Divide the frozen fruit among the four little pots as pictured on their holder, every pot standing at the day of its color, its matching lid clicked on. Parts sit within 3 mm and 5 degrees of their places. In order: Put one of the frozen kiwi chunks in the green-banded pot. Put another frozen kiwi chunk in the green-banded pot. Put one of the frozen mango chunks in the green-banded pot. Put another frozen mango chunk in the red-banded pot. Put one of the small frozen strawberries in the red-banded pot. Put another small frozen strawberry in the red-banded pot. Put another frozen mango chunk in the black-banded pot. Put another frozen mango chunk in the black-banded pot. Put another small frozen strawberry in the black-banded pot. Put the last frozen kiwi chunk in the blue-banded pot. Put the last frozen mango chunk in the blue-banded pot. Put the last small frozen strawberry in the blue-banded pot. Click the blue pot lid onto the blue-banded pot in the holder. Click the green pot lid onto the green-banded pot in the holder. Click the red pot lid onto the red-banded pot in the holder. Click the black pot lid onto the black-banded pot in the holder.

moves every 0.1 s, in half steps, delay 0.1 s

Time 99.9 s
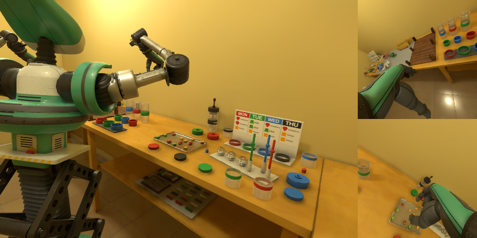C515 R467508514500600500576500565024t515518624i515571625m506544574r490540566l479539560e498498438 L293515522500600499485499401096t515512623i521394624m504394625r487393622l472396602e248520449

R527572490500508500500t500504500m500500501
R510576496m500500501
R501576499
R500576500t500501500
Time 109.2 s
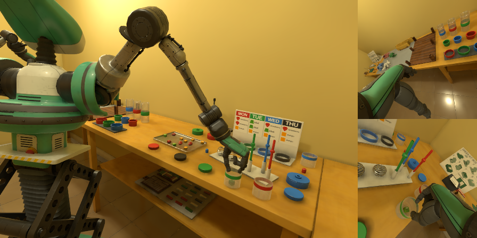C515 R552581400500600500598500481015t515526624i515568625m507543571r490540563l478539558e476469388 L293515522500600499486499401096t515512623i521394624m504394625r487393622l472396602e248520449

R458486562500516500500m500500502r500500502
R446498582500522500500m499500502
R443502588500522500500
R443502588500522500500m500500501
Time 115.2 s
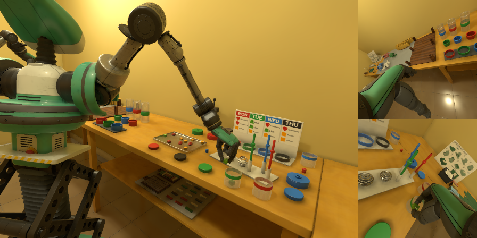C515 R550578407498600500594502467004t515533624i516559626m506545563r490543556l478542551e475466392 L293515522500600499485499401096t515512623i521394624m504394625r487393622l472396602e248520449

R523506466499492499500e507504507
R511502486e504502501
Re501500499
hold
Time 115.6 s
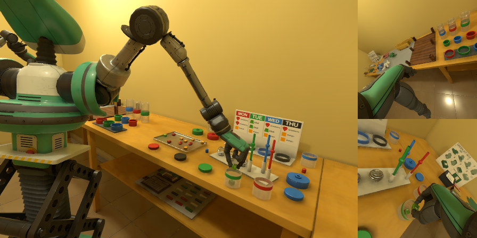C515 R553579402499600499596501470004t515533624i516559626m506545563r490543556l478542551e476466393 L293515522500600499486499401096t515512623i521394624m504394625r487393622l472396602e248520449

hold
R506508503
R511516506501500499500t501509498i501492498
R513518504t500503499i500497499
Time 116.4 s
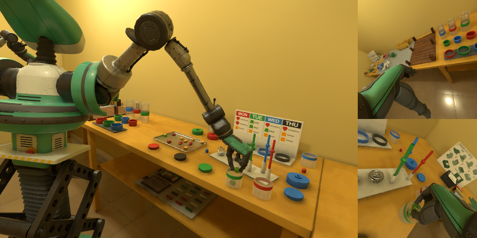C515 R556583403499600500596501470008t515530624i516561626m506545563r490543556l478542551e480470392 L293515522500600499485499401096t515512623i521394624m504394625r487393622l472396602e248520449

R499498501
R493486513500502500500t500493500i499508500m500499503r500498502l500499502
R482474530500504500500t500492500i500509499m500500504r500499504l501498503
R465478558500506500500t500494500m500499508r500498507l501498506
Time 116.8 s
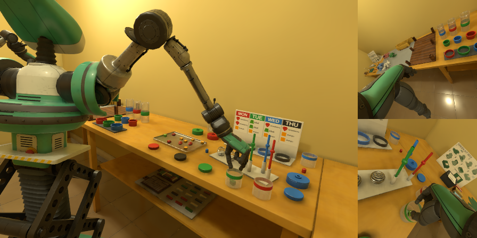C515 R554580406499600500595501469016t515525624i515568626m507544565r490542557l478541553e478468393 L293515522500600499486499401096t515512623i521394624m504394625r487393622l472396602e248520449

R450492581500506500500l500499504
R445500592500506500500i500501500m500500506r500499503
R443502593500508500500m500500502r500500502l500500502
R443502593500508500500m500500502r500500502
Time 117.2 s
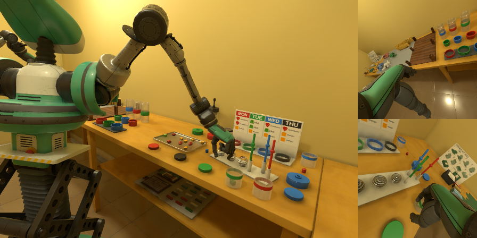C515 R543579425500600500593500464020t515522624i515572625m507544572r490541563l478540557e478466396 L293515522500600499486499401096t515512623i521394624m504394625r487393622l472396602e248520449

R443502593500508500500m500500502
R443500593501508501500r500500502l501500501
R443500593501508501500
R445502592501508501500l500500501
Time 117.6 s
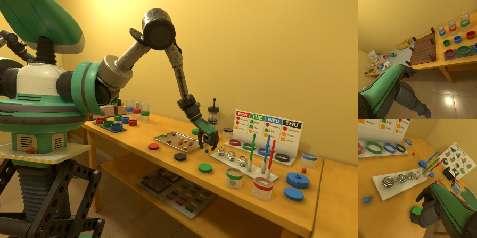C515 R531578446500600500591500458020t515522624i515572625m507544574r490541565l479539559e483469402 L293515522500600499485499401096t515512623i521394624m504394625r487393622l472396602e248520449

R445502592501508501500r500499501
R445500592500508500500e542548534
R445502592500508500500
R449512585501506501500
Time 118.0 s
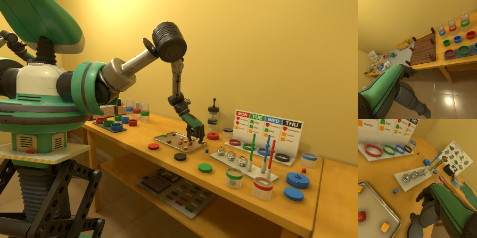C515 R519579466500600500588500452020t515522624i515572625m507544574r490540566l478539559e492479410 L293515522500600499485499401096t515512623i521394624m504394625r487393622l472396602e248520449

R458524574501506501500
R473536547
R487542524
R496528510
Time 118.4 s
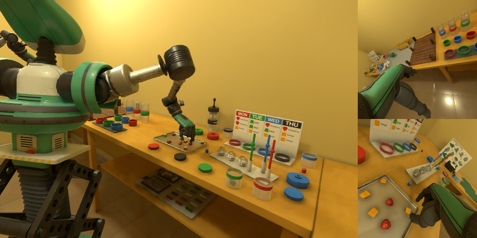C515 R512586477500600500586500450020t515522624i515571625m507544574r490540566l478539559e499493418 L293515523500600499485499401096t515512623i521394624m504394625r487393622l472396602e248520449

hold
hold
hold
R500516497500496500500t501502500i500498500
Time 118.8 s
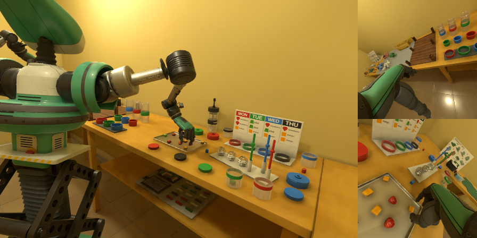C515 R512587477500600500586500450020t515522624i515571625m507544574r490540566l478539559e500495418 L293515522500600499485499401096t515512623i521394624m504394625r487393622l472396602e248520449

R500530497500494500500t500504500i500497500l501500500
R499534496499492501500t500502500i500499500
R500528497t500503500i500497500
R499518499500496500500t501507499i501493499m500500498r500501498l500500498
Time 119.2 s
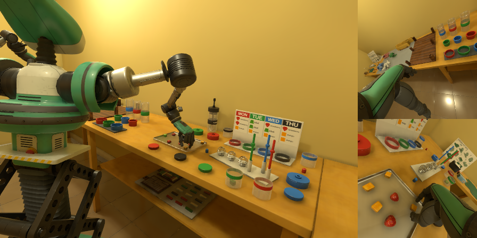C515 R512594476499600499589500454017t515525624i515570625m507544574r490540566l479540559e501498418 L293515522500600499485499401096t515512623i521394624m504394625r487393622l472396602e248520449

R500508500t500504500i500496500m500500501r500501500l500499500
Rt500503500i500496500
Rt499502501i499498501r500500501l500500501
Rt500503500i500496500
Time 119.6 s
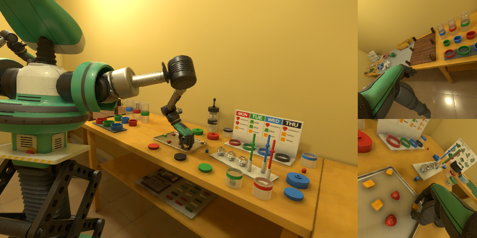C515 R512595476499600500589500455009t515530624i515564625m507544574r490541566l479539559e501499419 L293515522500600499485499401096t515512623i521394624m504394625r487393622l472396602e248520449

Rt500504500i500495500
Rt500505500i501494500
R500496500t500501500i500499500
R499474499t500504498i501495498m500500499r500500499
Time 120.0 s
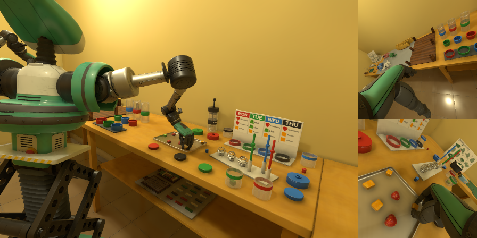C515 R512594476499600500589500455005t515532625i515561626m507544575r490541566l479539559e501498419 L293515522500600499485499401096t515512623i521394624m504394625r487393622l472396602e248520449

R500450497t501509497i501491497m500500497r500500497l500500497
R507436487t501511496i502489496l501500497
R516436473m500500497r500500497
R527448451500498500500t501511497m500500497r500500497l501501498
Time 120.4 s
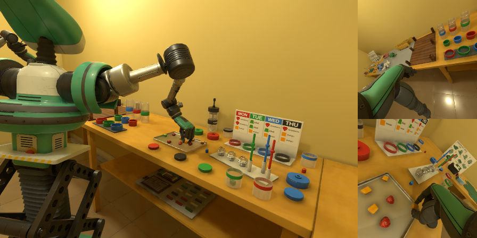C515 R514582473500600500589500455004t515533624i516560625m507544572r490541563l479539557e496486415 L293515522500600499486499401096t515512623i521394624m504394625r487393622l472396602e248520449

R537466432500496500500m500500497l501500498
R545482418499494501500m500500497r500500497l500500498
R548494412499494501500m500500497r500500497l500500498
R550498411500494500500
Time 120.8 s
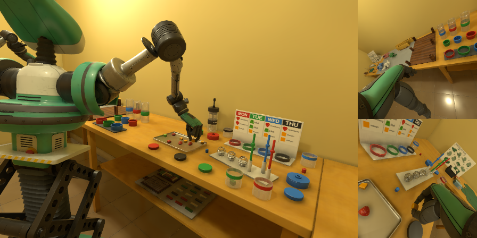C515 R522578457499600500591501459003t515534624i516560625m507544568r490540560l479540554e487472405 L293515522500600499485499401096t515512623i521394624m504394625r487393622l472396602e248520449

R552498411499494499500i501490497m500500497r500501497l500501498
R550498411499494499500
R550498411500494500500m500500497l500501498
R551498410500496500500m500500497r499501499
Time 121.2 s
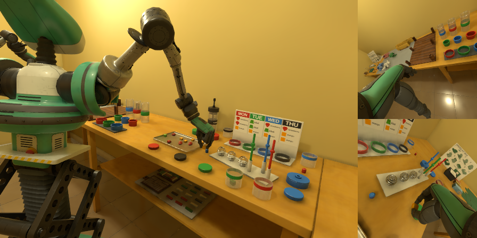C515 R533578437499600500593501463003t515534624i516560625m507544565r491541557l479541552e479466398 L293515522500600499485499401096t515512623i521394624m504394625r487393622l472396602e248520449

R551498410499496499500
R550498411499494499500
R550498411500494500500t502510497m500501499r500501499l500501500
R548498412500494500500
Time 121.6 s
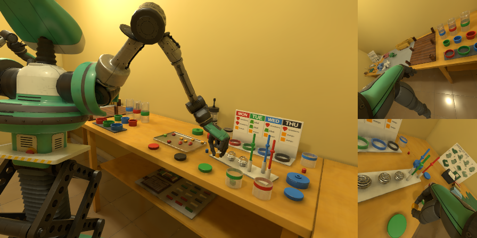C515 R544578417499600500594501467004t515534624i516560625m507544563r490542556l478541551e475465393 L293515522500600499485499401096t515512623i521394624m504394625r487393622l472396602e248520449

R545498418
R537500435499496499500
R525502455
R514502477
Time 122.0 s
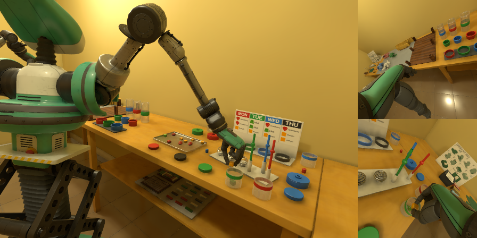C515 R552578403499600500595501470004t516534624i516560625m507545562r490543556l478542551e475466392 L293515522500600499485499401096t515512623i521394624m504394625r487393622l472396602e248520449

R504500493
hold
hold
R497508506
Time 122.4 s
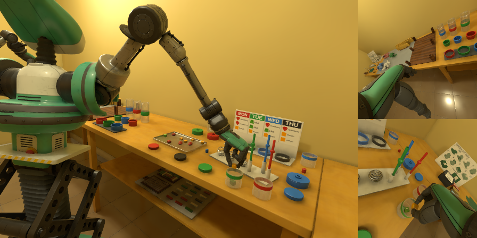C515 R553578402499600500595501470004t516534624i516560625m507545562r490543556l478542551e476466392 L293515522500600499485499401096t515512623i521394624m504394625r487393622l472396602e248520449

R496518510t501508498i501492498
R497520511t500503499i500497499
R497516511t500499500i500501500
R497510506t500499500i500501500
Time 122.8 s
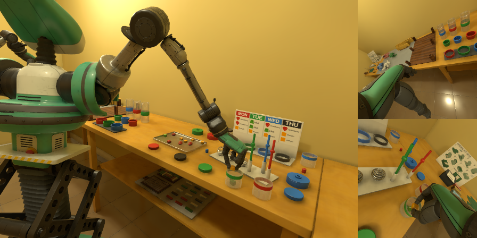C515 R552582404499600500595501470005t515533624i515561625m507545562r490543556l478542551e477468391 L293515522500600499485499401096t515512623i521394624m504394625r487393622l472396602e248520449

R499502501t500498500i500502500
Rt500497500i500502500
R500498503t500498500
R496486513t500493500i500507500m500499503r500499502l500499502
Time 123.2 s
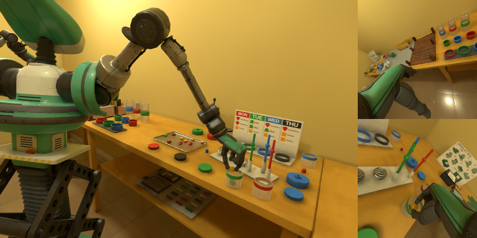C515 R552582405499600500595501470009t515530624i515563625m507545562r490543556l478542551e478469391 L293515522500600499485499401096t515512623i521394624m504394625r487393622l472396602e248520449

R486474528500502500500t500493500i500507500m500499504r500499504
R475478557500504500500m500498508r500497505l501498505
R465492583500506500500i500503500m499499507r500499506l500499503
R462500595500506500500t500498500m499500506r500500504l501498504
